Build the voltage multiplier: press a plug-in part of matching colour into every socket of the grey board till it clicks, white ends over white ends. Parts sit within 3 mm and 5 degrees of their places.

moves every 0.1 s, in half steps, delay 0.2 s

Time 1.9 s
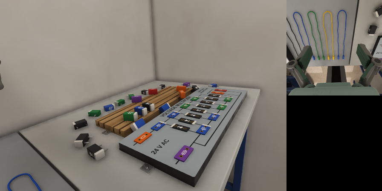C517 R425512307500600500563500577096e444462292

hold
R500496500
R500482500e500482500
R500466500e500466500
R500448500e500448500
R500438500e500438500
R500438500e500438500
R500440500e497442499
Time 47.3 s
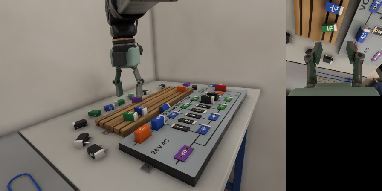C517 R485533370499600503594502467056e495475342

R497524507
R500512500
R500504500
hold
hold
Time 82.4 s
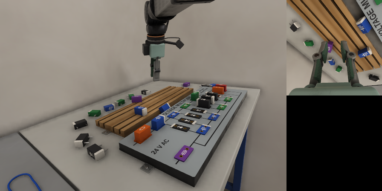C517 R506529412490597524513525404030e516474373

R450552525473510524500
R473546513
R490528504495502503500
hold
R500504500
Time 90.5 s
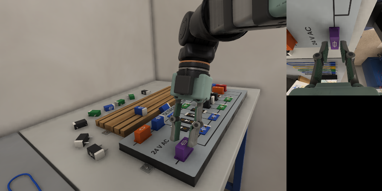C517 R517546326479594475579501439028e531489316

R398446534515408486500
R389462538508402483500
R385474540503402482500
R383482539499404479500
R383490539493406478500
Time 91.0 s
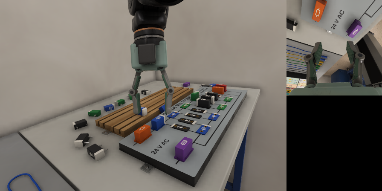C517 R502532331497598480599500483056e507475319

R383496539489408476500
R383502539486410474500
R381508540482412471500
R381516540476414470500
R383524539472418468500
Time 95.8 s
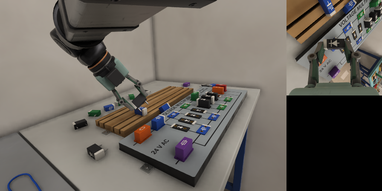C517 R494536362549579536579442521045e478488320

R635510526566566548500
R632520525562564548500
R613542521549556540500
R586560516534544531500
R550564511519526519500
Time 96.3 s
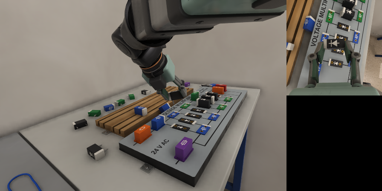C517 R523536367544573552587480455045e506491314

R522552505
R506532501
hold
hold
hold
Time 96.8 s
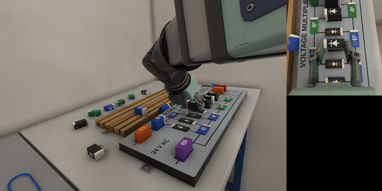C517 R535548369544571555577501436045e516501315

R498500501499500498500
R498502501
R498508501
R498514501
R500520500
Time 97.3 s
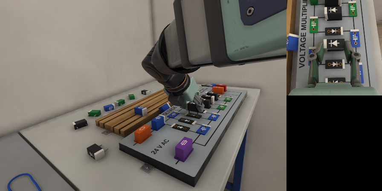C517 R535548369545571554577500436045e515501315

R501526502498500501500
R503532505497500502500
R505534508495500503500
R507530507
R504524507
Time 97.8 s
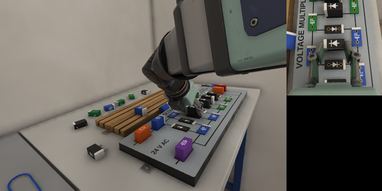C517 R535551370545571554578500437045e515504316

R502510503498500501500
R500500500500502500500
R500498500502502499500
R500498500
hold
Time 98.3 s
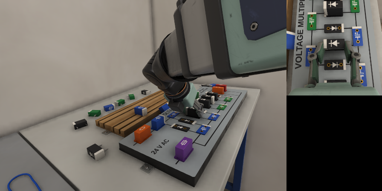C517 R535553370544571554577500437045e515505316

hold
R500498500500500500510
R500498500500500500509
hold
hold
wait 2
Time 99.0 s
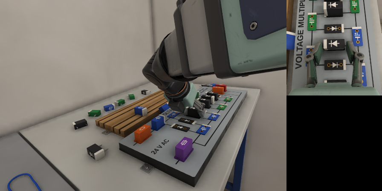C517 R535552370544571554577500437054e515505316

R500486500
R497468499
R484442505499502506500
R464424511496504512503
R434422523488506522500
R407434533477506531500
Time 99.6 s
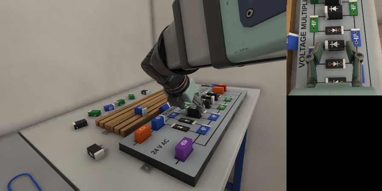C517 R534547370544572554577500436054e515500316

R391454541464506537500
R381468545456502540500
R379482544449496542500
R380496543446492542500
R394516539446490539500
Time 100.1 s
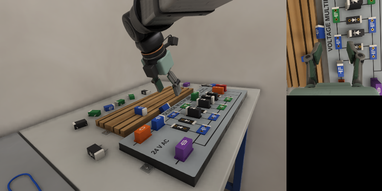C517 R515534376528589537574505432057e506482332

R414532533454490532500
R445540521466494521500
R473538510
R492524503
R498512501498500501500
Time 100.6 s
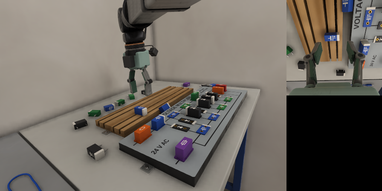C517 R494536384504600505577501436057e499479358

hold
hold
hold
R502518499498498501500
R502536499
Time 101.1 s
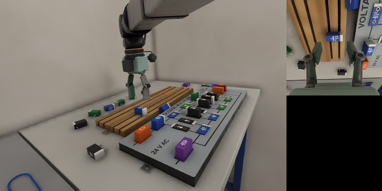C517 R492540385501600500577500436057e499482361

R502556499
R500564500
R500556500
R500540500
R500522500
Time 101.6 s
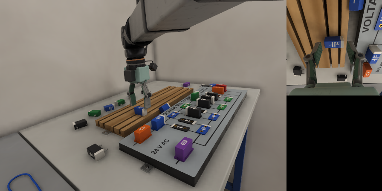C517 R492548385500600499578499437057e499489361

hold
R500504500
hold
R500500500501498502473
hold
R500500500500500500500
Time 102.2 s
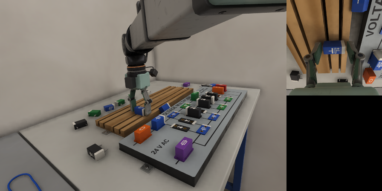C517 R492554385500600499577500437057e499494361

hold
hold
hold
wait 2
R500490500
R502474499500498500500
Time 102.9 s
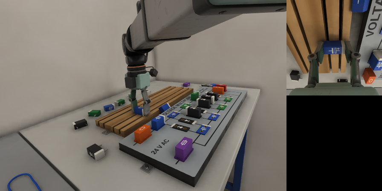C517 R492554385500600500578500437045e499494361

R506448498503494501500
R517430494504486502500
R550428485506464501500
R581438475507440500500
R606454468506420498500
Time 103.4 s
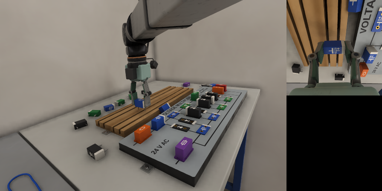C517 R494545384499600501581501442045e500487360

R615468465505412497500
R619480464504408495500
R622488465503406493500
R624496464503406493500
R624502464500408493500
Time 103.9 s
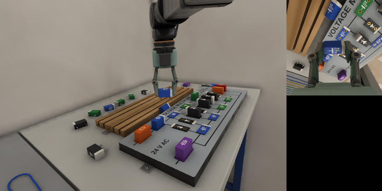C517 R518536377499600505600502499045e520479351

R622512465498408494500
R618522465496412493500
R599542470492424495500
R576556478491442496500
R545558488493466500500
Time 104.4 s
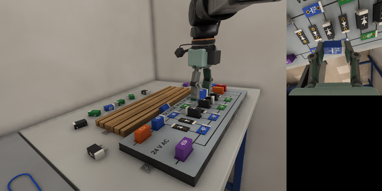C517 R544538369500600504578498563045e542480343

R518546495
R503526498
R500510500
hold
hold
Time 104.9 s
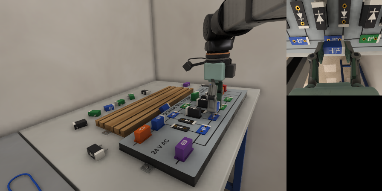C517 R552548367500600500563501577045e551488342

hold
R497504499501500497500
R497506499
R499510498
R500514500
R500520500
R500526500
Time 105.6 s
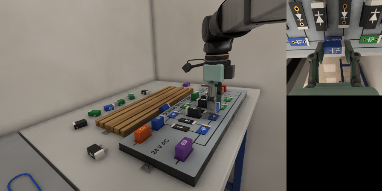C517 R552549367501600500563499577045e550489342

R500532500
R500536500
R500534500
R500526500
R500512500
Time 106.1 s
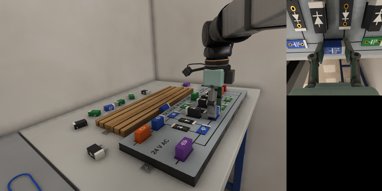C517 R552553367501600501563499578045e550492342

R500502500
R500498500
hold
hold
hold
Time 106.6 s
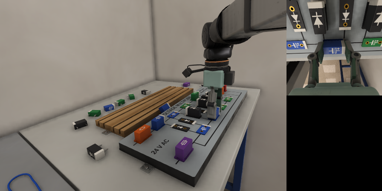C517 R552553367501600501563499578045e550493342

hold
R500498500498500501510
R500498500498500501509
hold
hold
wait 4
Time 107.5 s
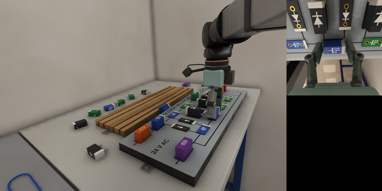C517 R552553367500600500563500578054e550492342

R500484500
R497464502501500497500
R479438516500498496500
R457422532496496490503
R428428555489494483500
R406444572482494476500
R392462583477496472500
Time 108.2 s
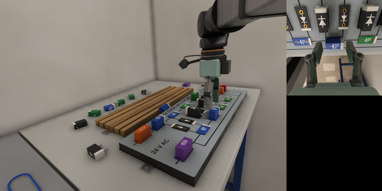C517 R549544369503600499562499578054e546485345

R388478585473500469500
R388490585472502468500
R393502582473504465500
R406520572474504467500
R425534557476506470500
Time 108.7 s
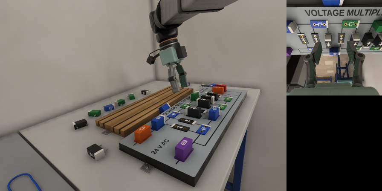C517 R529535384521597485560499580057e517480371

R453542535483504480500
R481540515490504488500
R497526502
hold
hold
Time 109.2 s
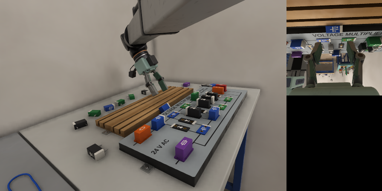C517 R512542398541585467563499578057e495491392

hold
R505516497501500502500
R511532495500500504500
R513550491
R515558490
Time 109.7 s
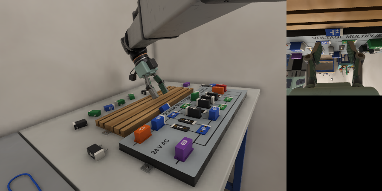C517 R512545397541585467563499577057e495493392

R512552490
R510536494
R505520497
hold
hold
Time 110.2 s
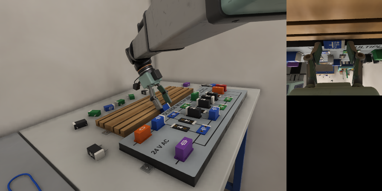C517 R515554395540585467563500577057e498502390

hold
R500500500500500500473
hold
hold
hold
hold
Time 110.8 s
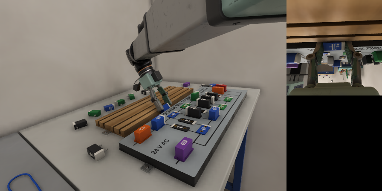C517 R515556395540585467563500577049e498503390

hold
R500490500
R502476499
R501452497503498501500
R503434493506498506500
R508424479515498516500
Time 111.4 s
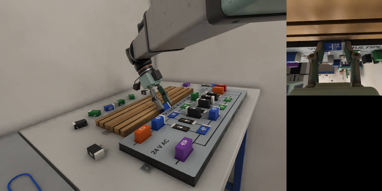C517 R515554395540585467563500577045e498502390

R515426464525496529500
R520440449535496540500
R522458441539496546500
R525478434540498548500
R525498434537500547500
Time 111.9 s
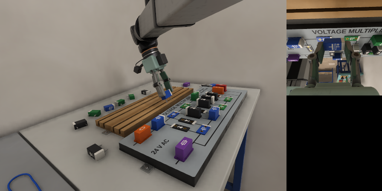C517 R517539390527594480562499579045e507484377

R521526444529504538500
R515550460518504529500
R508556479
R504546491503502508500
R501526497
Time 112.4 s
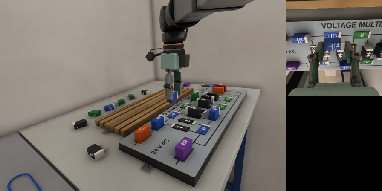C517 R522541377496600505562499578045e527482350

hold
hold
hold
R500502500
R500506500
R500510500
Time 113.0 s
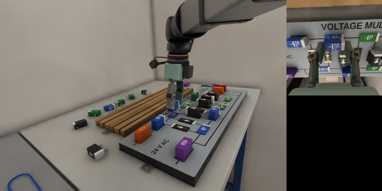C517 R522547376492600506563500578045e529487348

R500514500
R500520500
R500526500499500498500
R500532500
R498536501
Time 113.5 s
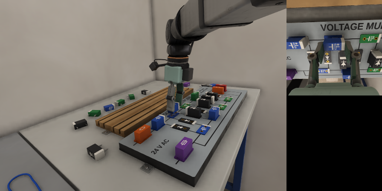C517 R522549376492600506563500578045e529489348

R498532501499500498500
hold
R500512500
R500500500
R500498500
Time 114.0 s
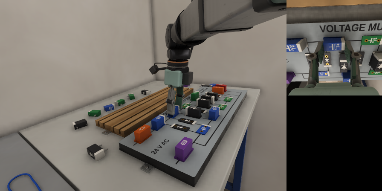C517 R522551376493600506563500578045e529492348

R500498500500500500500
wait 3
R500498500500500500510
R500498500500500500509
hold
hold
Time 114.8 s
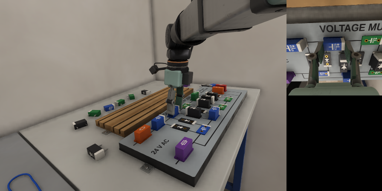C517 R522551376493600506563500578046e529491348

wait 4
R500484500
R496466498501498497500
R480446487504488491500
R457438470505476482503
R431444451508462471500
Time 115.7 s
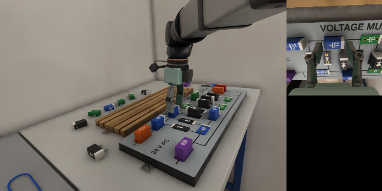C517 R522549376493600506563499578054e528489348

R411460435507450462500
R400478429507442455500
R396488426506440454500
R396496426505440452500
R397498428503440453500
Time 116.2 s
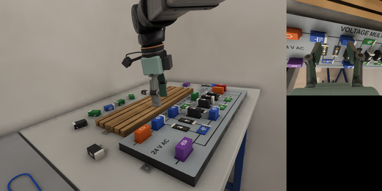C517 R507538365513598512536484592057e507481335

R397502428503440453500
R397506428505440452500
R399512427506440449500
R400514429504440447500
R403520429504442447500
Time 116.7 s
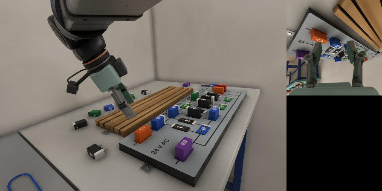C517 R484538349539588528483477596057e476485313

R405524433506444446500
R415534441506450449500
R429540452506456454500
R457540473503472467500
R483536492500486481500
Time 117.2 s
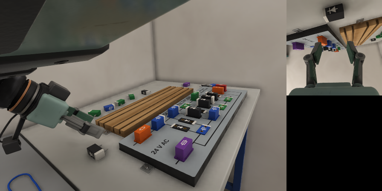C517 R463543334554566552437490577057e451499289

R497524502
hold
R501502502500500500500
hold
hold
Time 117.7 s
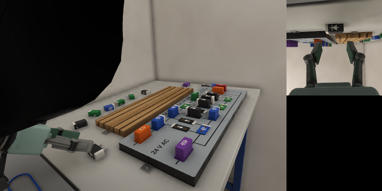C517 R458549331556557560427500568057e445510283

R504512507
R509526513
R515542519
R518548521
R516542518
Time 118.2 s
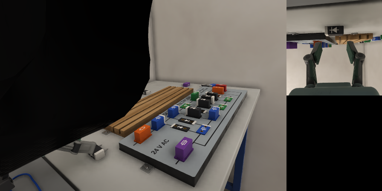C517 R459552333556557560427500568057e445511284

R510530512
R506518506
R504508502
hold
hold
